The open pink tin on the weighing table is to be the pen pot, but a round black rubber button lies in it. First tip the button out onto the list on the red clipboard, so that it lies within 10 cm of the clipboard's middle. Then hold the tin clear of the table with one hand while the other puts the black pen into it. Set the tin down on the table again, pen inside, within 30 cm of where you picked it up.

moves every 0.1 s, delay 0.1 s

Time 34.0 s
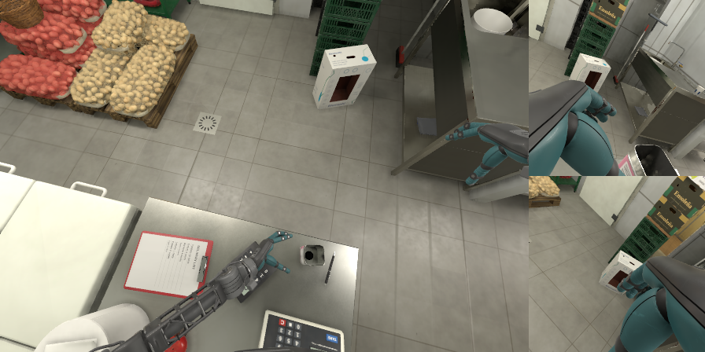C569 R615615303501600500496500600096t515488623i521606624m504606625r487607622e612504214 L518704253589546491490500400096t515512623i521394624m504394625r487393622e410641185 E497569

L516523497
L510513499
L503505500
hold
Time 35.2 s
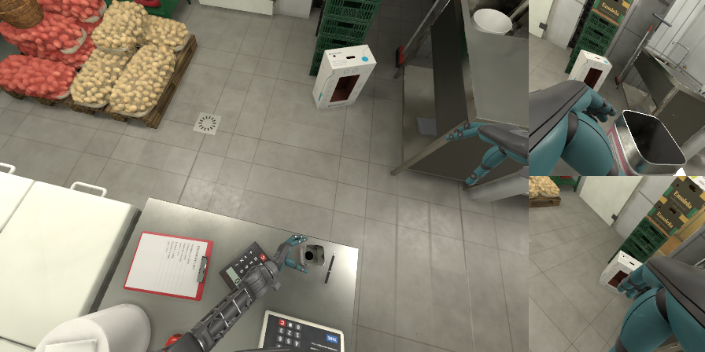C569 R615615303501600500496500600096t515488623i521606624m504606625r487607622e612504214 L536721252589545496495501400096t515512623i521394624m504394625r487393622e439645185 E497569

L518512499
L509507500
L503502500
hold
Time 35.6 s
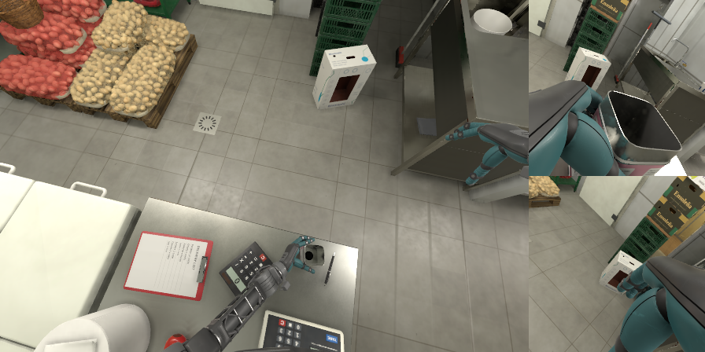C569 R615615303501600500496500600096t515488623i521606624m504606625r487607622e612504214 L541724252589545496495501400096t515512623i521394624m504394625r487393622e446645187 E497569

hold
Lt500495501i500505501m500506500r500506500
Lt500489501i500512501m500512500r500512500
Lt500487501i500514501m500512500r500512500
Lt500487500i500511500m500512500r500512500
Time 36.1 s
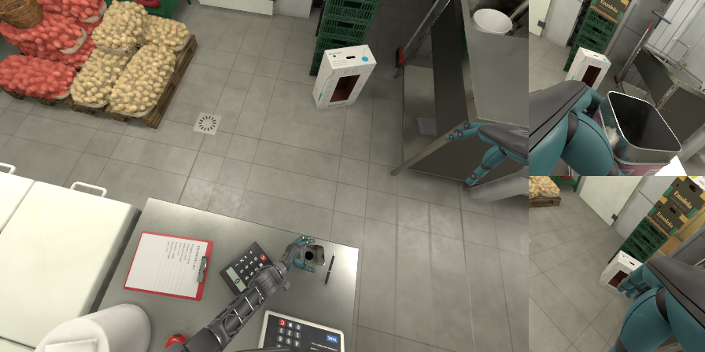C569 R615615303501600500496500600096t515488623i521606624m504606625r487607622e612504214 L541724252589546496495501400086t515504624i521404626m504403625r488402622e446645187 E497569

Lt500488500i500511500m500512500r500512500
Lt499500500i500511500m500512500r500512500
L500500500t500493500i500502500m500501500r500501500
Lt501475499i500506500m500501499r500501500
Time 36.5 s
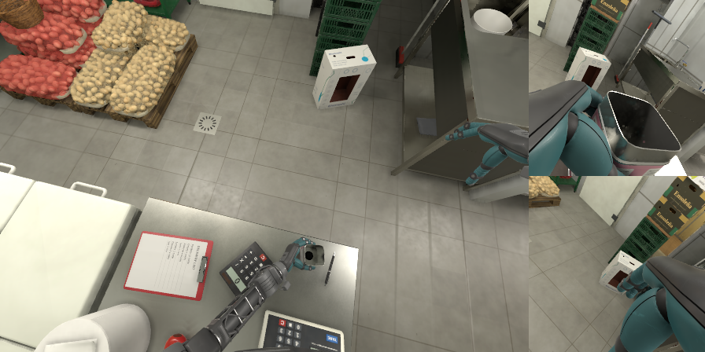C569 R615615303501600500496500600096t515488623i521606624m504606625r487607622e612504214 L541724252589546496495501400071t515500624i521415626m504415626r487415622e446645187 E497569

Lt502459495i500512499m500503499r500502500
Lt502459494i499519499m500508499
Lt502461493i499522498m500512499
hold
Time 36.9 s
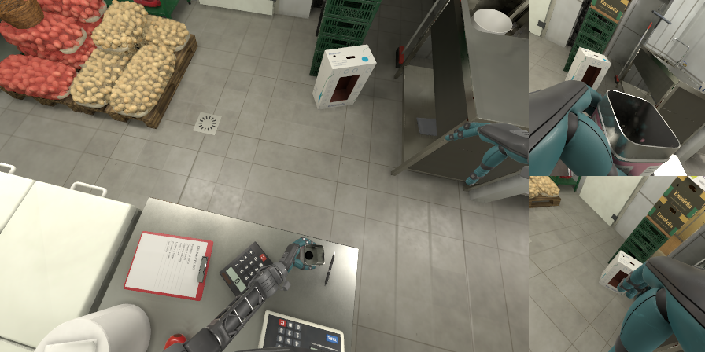C569 R615615303501600500496500600096t515488623i521606624m504606625r487607622e612504214 L541724252589546496495501400068t516494625i521411625m504411625r487411622e446645187 E497569

L500499500i500523498
L500493500t501462493
L500484500e485501496
L500473501
L498464501
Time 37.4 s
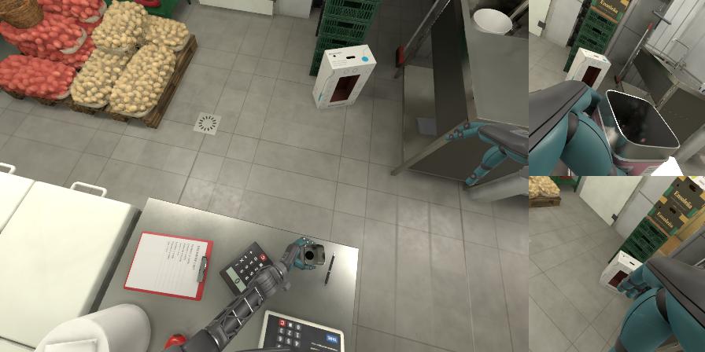C569 R615615303501600500496500600096t515488623i521606624m504606625r487607622e612504214 L541720252589546496495500400068t515494625i521411625m504411625r487411622e440645185 E497569

L495459500499499501500
L490459499499499502500
L480468498499499503500
L468479497499499506500
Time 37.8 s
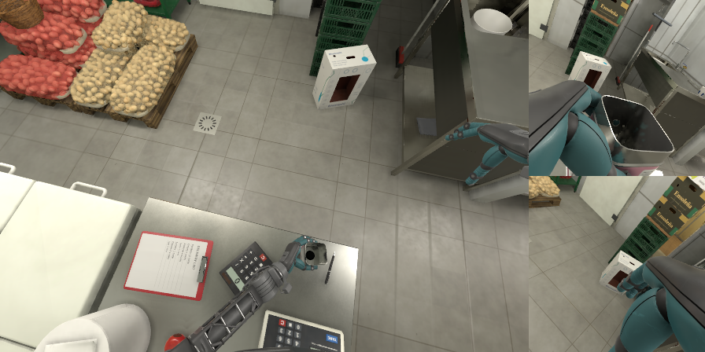C569 R615615303501600500496500600096t515488623i521606624m504606625r487607622e613505214 L538703252588548496496499400068t514494625i521411625m504411625r487411622e428644179 E497569

L457491496499498508500
L451498496500498510500
L448501495499498511500
L447501495499497510500e463484489
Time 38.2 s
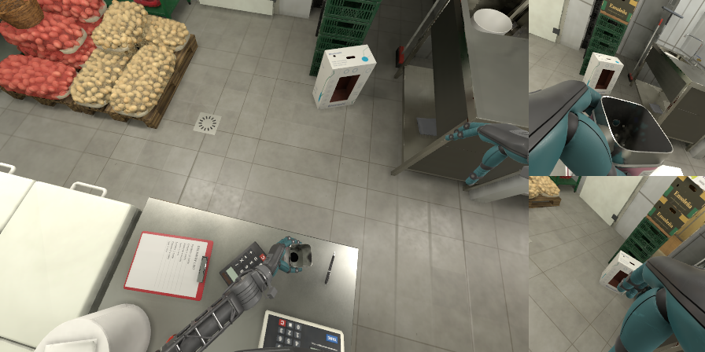C569 R615615303501600500496500600096t515488623i521606624m504606625r487607622e613505214 L518700250581559498499497400068t514494625i521411625m504411625r487411622e412639174 E497569

L447501495499497510500e465482489
L448501495499498511500e468481490
L448501496499498511500e469480491
L447501496499498511500e470478491
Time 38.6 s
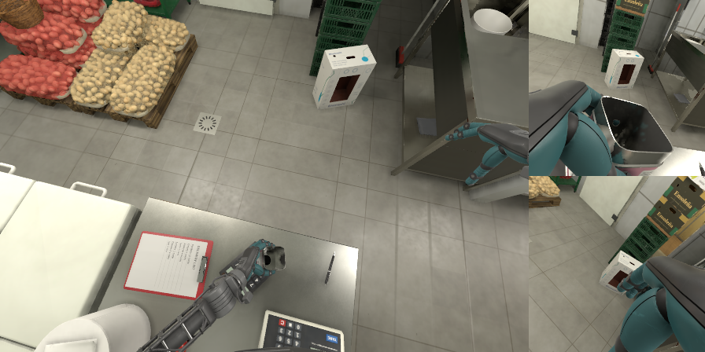C569 R615615303501600500496500600096t515488623i521606624m504606625r487607622e613505214 L495700248570571499503496400068t514494625i521411625m504411625r487411622e397630169 E497569

L447501495499498511500e472477492
L448502495499497511500e474476493
L448502495499497511500
L448501495499498511500
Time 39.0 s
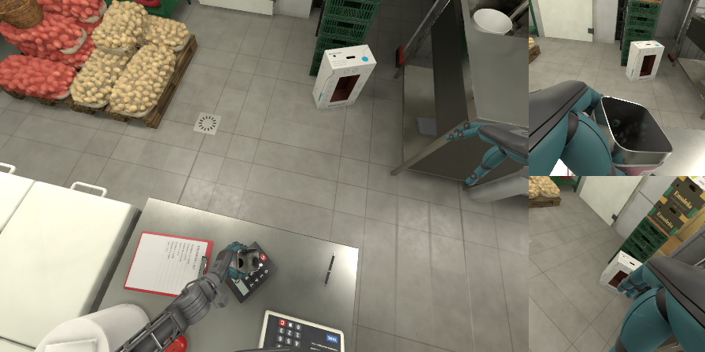C569 R615615303501600500496500600096t515488623i521606624m504606625r487607622e613505214 L472701246558582501508495400068t514494625i521411625m504411625r487411622e385620166 E497569

L447501495499498511500
L447501495499498511500t504462493i499523498e477473499
L447502494499497512500e477473502
L447501495499497512500e481474501
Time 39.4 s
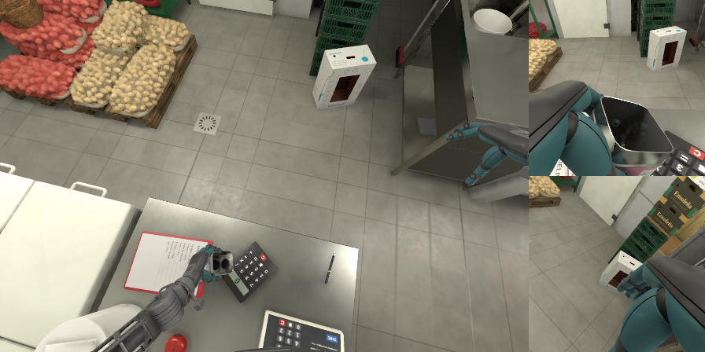C569 R615615303501600500496500600096t515488623i521606624m504606625r487607622e613505214 L449702244544590501511496401068t515494625i521411625m504411625r487412622e375608165 E497569

L448501494498498511500
L448502495498498511500
L447502495499497511500
L447501494499497512500e489477500
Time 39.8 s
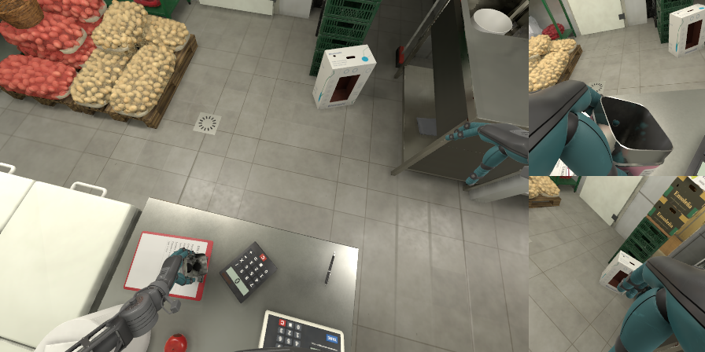C569 R615615303501600500496500600096t515488623i521606624m504606625r487607622e613505214 L429703242530595500515496401068t516494625i520411625m503412625r487412622e370600165 E497569

L447501494499498512500e489478503
L449501496499498511500t501462493
L459501495499498509500
L468501496499498507500e494489506
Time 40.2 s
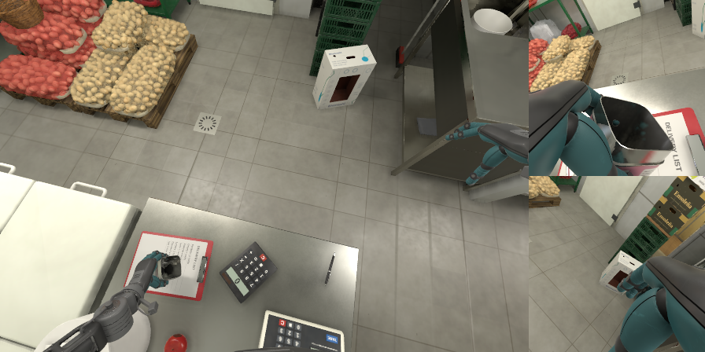C569 R615615303501600500496500600096t515488623i521606624m504606625r487607622e613504214 L403704240513599500520497402068t516494625i520411625m503412625r487412622e365589165 E497569

L472501497499499507500e484484525
L468500498499499508500e473474553
L461500497499498509500
L456499498499498509500t500462492
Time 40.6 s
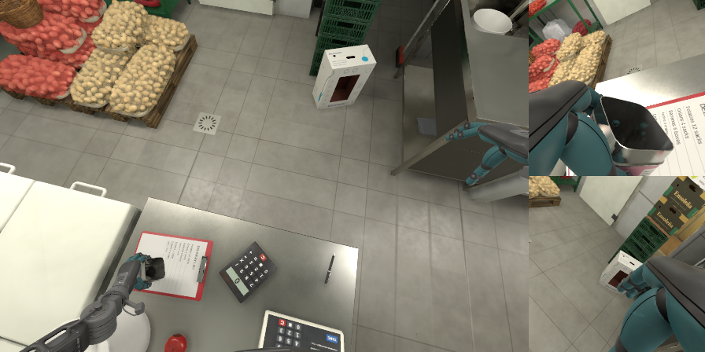C569 R615615303501600500496500600096t515488623i521606624m504606625r487607622e612504214 L390705238503600499522498402068t516494625i520411625m503412625r487412622e357579183 E497569

L461500497499499508500e491483540
L471500498499499507500e496491523
L485500497e499496510
Le500499504
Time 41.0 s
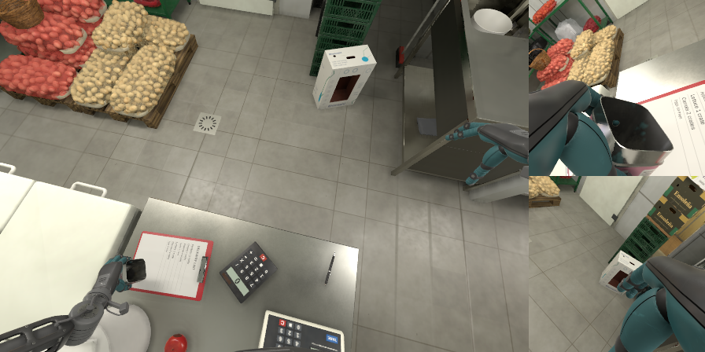C569 R615615303501600500496500600096t515488623i521606624m504606625r487607622e612504214 L376705238493600498524500403068t515494624i520412625m503412625r487412622e354575194 E497569

Le500500501
Le500501501
Le500501502
hold
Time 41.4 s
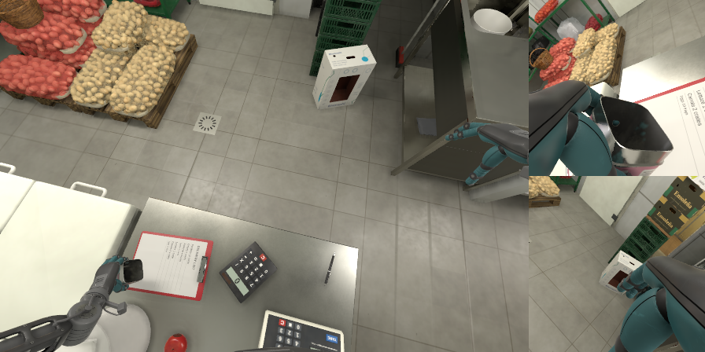C569 R615615303501600500496500600096t515488623i521606624m504606625r487607622e612504214 L374705237492600498525500403068t515494624i520412625m503412625r487412622e354574195 E497569

hold
L503503501499500505500e503510487
L506508501498501509500t500462493i500523498m501512498r501505500e506521476
L510512502496501512500
L511513502495502515500
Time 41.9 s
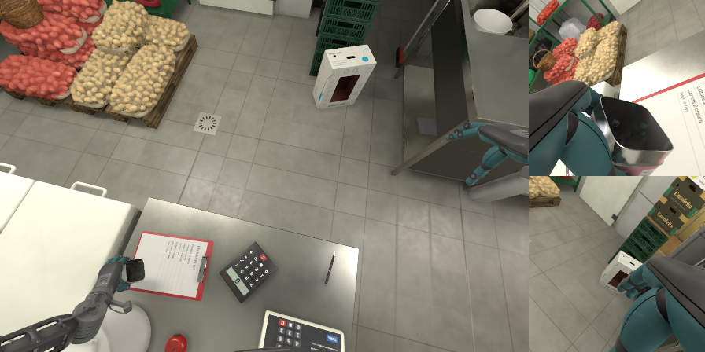C569 R615615303501600500496500600096t515488623i521606624m504606625r487607622e612504214 L375708238483598496524500403068t515494624i521412625m504412625r487412622e357582186 E497569

L513514502495502516500
L513515502495502517500
L512514503495502517500e525543480
L511513502495502517500
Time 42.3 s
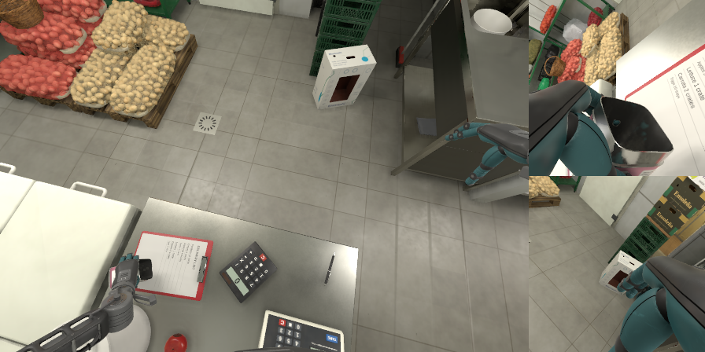C569 R615615303501600500496500600096t515488623i521606624m504606625r487607622e612505214 L379714238459591489522499403068t515494624i521412625m504412625r488412622e366601176 E497569

L510511502495502517500
L510508503496502516500
L509505503496501515500
L508504502496500514500
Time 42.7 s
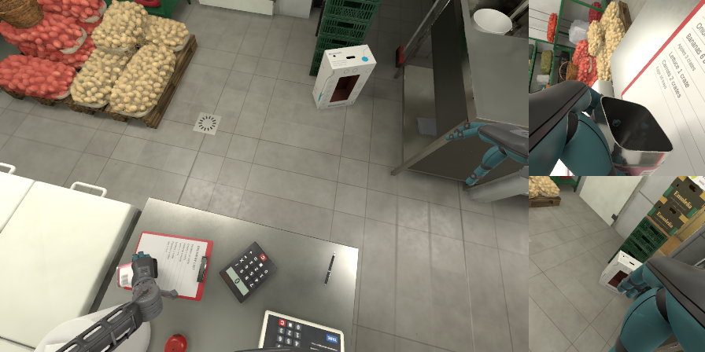C569 R615615303501600500496500600096t515488623i521606624m504606625r487607622e612504214 L382717239438577485521497402068t515494624i521412625m504412625r488412622e376615173 E497569

L508503502497500514500
L508501502497501514500
L508500502497501513500
L507500503497500512500
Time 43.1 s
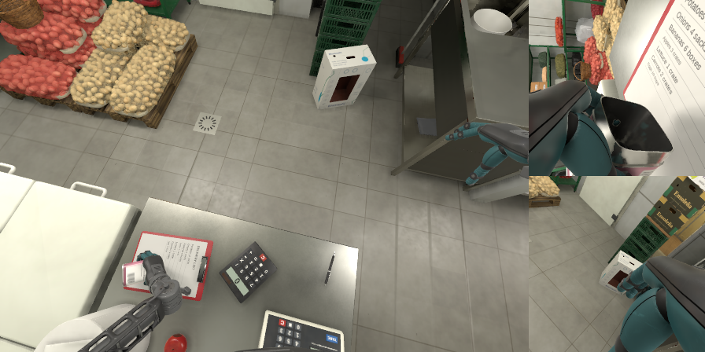C569 R615615303501600500496500600096t515488623i521606624m504606625r487607622e612504214 L385718239424562481521497402068t515494624i521412625m504412625r488412622e385624174 E497569

L507500502497500512500
L507500502497500512500
L507500502497500512500
L506500502497500511500
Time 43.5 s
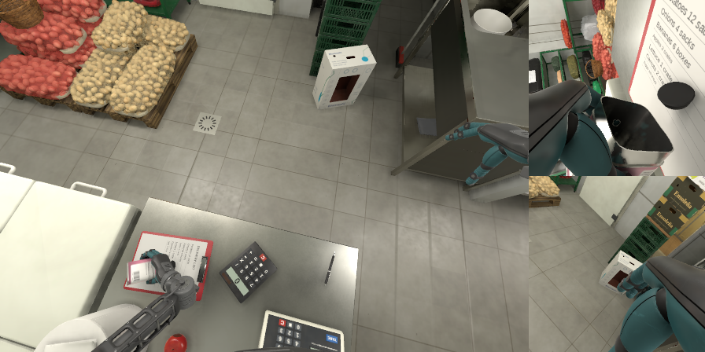C569 R615615303501600500496500600096t515488623i521606624m504606625r487607622e612504214 L387718240414546479522496403068t515494624i521412625m504412625r488412622e393631177 E497569

L505500502497500509500
L503499501498500507500
L502500500499500504500
L501500500
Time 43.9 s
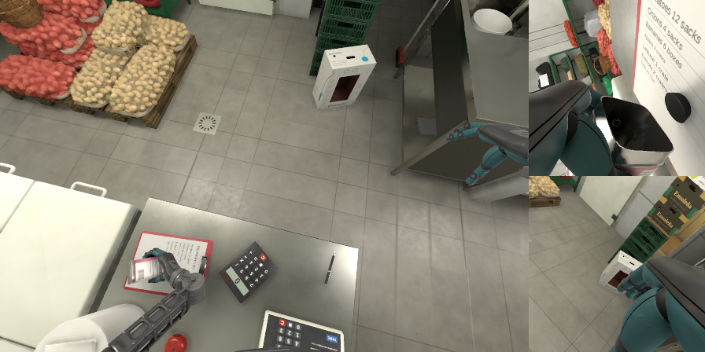C569 R615615303501600500496500600096t515488623i521606624m504606625r487607622e612504214 L389717240409535477523496403068t515494624i521412625m504412625r488412622e397634179 E497569

hold
hold
hold
Ri499500500m500493500r500499500
Ri497500500m500467494r500480501 Lt502462493
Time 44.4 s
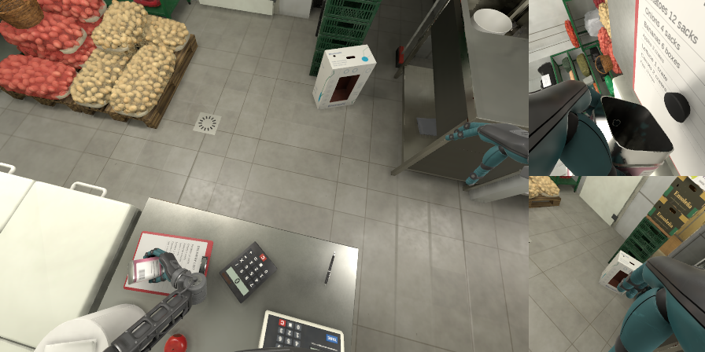C569 R615615303501600500496500600096t515488623i521606624m504605625r487606622e612504214 L389717241409534477523496403068t515494624i521412625m504412625r488412622e397634179 E497569

Ri495500500m501445473r501448487
Ri495500500m502450457r502438457
Rm502473461r502459447
hold
